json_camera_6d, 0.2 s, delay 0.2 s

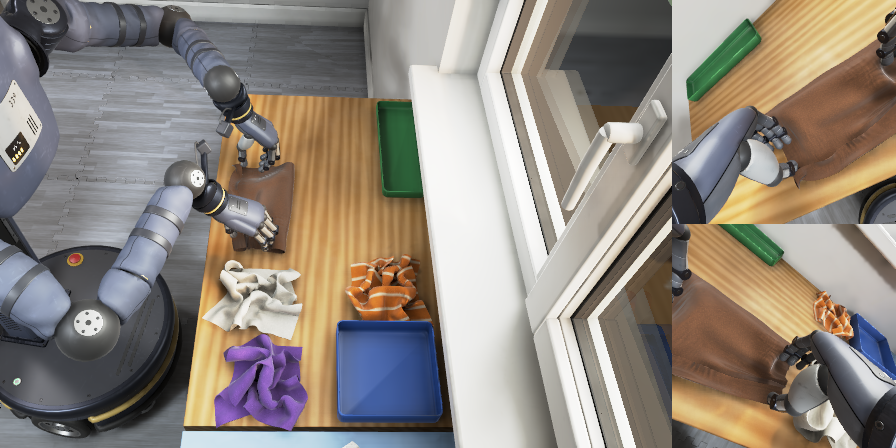R -183 19 1279, -7 55 83, 100 4 6, 51, tips 15 15 125, 21 81 126, 4 82 125, -13 81 121, -28 83 109. L -187 -137 1390, -30 60 75, -95 -17 -25, 25, tips 15 -27 125, 21 -67 125, 4 -67 125, -13 -67 121, -28 -70 109. Base. Camera 1846, 5 -59 -80
{"right": {"position": [-0.183, 0.019, 1.279], "rotation": [-0.003, -0.837, 0.547, 0.997, 0.037, 0.061], "gripper": 0.051, "thumb": [0.015, 0.015, 0.125], "index": [0.021, 0.081, 0.126], "middle": [0.004, 0.082, 0.125], "ring": [-0.013, 0.081, 0.121], "little": [-0.028, 0.083, 0.109]}, "left": {"position": [-0.187, -0.137, 1.390], "rotation": [0.022, 0.786, -0.618, -0.954, -0.168, -0.248], "gripper": 0.025, "thumb": [0.015, -0.027, 0.125], "index": [0.021, -0.067, 0.125], "middle": [0.004, -0.067, 0.125], "ring": [-0.013, -0.067, 0.121], "little": [-0.028, -0.070, 0.109]}, "base": [0.000, 0.000, 0.000]}

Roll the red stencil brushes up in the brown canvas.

{"right": {"position": [-0.178, 0.018, 1.277], "rotation": [-0.002, -0.838, 0.546, 0.997, 0.043, 0.070], "gripper": 0.023, "thumb": [0.016, 0.030, 0.122], "index": [0.021, 0.070, 0.125], "middle": [0.004, 0.073, 0.125], "ring": [-0.013, 0.073, 0.121], "little": [-0.028, 0.076, 0.109]}, "left": {"position": [-0.179, -0.136, 1.388], "rotation": [0.014, 0.774, -0.633, -0.994, -0.060, -0.096], "gripper": 0.035, "thumb": [0.015, -0.021, 0.125], "index": [0.021, -0.072, 0.126], "middle": [0.004, -0.072, 0.125], "ring": [-0.013, -0.073, 0.121], "little": [-0.028, -0.075, 0.109]}, "base": [0.000, 0.000, 0.000]}
